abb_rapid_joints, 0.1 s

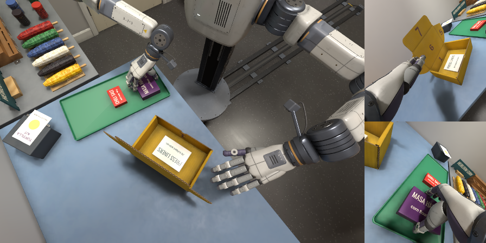R joints 97 34 -112 134 54 -97 131, 424 -131 830, 0 0 -100, 89 -46 0, 94, tips 15 -7 124, 21 100 126, 4 103 125, -13 104 122, -27 98 106. L joints 94 75 -81 99 106 -57 -18, 566 338 994, 13 -11 -99, -76 63 -17, 30, tips 56 -104 75, 27 -143 97, 4 -153 102, -17 -145 97, -40 -123 85. Torso joints 589. Base. Camera 736 211 1537, -33 -15 -93, -53 85 5
T_ROB_R: MoveAbsJ [97.5,34.0,-111.8,134.4,53.5,-97.0,130.6], vmax, fine, tool0;
T_ROB_R: g_MoveTo 93.6;
T_ROB_R: Set_thumb [15.1,-7.0,124.1];
T_ROB_R: Set_index [21.0,100.3,126.0];
T_ROB_R: Set_middle [4.3,102.9,125.4];
T_ROB_R: Set_ring [-12.8,104.0,121.5];
T_ROB_R: Set_little [-27.0,98.0,105.6];
T_ROB_L: MoveAbsJ [93.6,74.7,-80.9,98.8,105.9,-57.2,-17.5], vmax, fine, tool0;
T_ROB_L: g_MoveTo 29.5;
T_ROB_L: Set_thumb [55.7,-103.6,74.6];
T_ROB_L: Set_index [26.6,-143.3,96.9];
T_ROB_L: Set_middle [4.0,-153.0,102.0];
T_ROB_L: Set_ring [-17.5,-144.8,97.3];
T_ROB_L: Set_little [-39.9,-122.7,85.4];
Set_torso [589.3];
Set_base [0.0,0.0,0.0];

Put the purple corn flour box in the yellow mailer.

T_ROB_R: MoveAbsJ [97.2,34.0,-111.9,134.4,53.3,-97.0,130.7], vmax, fine, tool0;
T_ROB_R: g_MoveTo 66.5;
T_ROB_R: Set_thumb [15.0,4.5,124.3];
T_ROB_R: Set_index [21.1,95.9,125.6];
T_ROB_R: Set_middle [4.3,91.1,125.4];
T_ROB_R: Set_ring [-12.8,91.8,121.5];
T_ROB_R: Set_little [-27.2,89.9,109.0];
T_ROB_L: g_MoveTo 29.1;
T_ROB_L: Set_thumb [55.5,-103.6,74.6];
T_ROB_L: Set_index [26.5,-143.4,96.7];
T_ROB_L: Set_middle [4.0,-152.3,102.6];
T_ROB_L: Set_ring [-17.3,-145.1,97.6];
T_ROB_L: Set_little [-40.0,-122.6,85.5];
Set_base [-0.1,0.0,0.0];
